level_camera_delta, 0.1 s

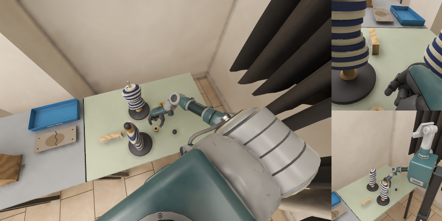R -62 776 297, -11 88 -46, -97 0 22, 28, tips 15 17 124, 15 76 125, 6 43 74, -10 40 66, -22 39 59. Base. Head -34 63. Camera 852, 0 89 45, 100 0 0

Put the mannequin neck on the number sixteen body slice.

R500520493500499500499t500500500m500500500r500500500l500500500 B500500500
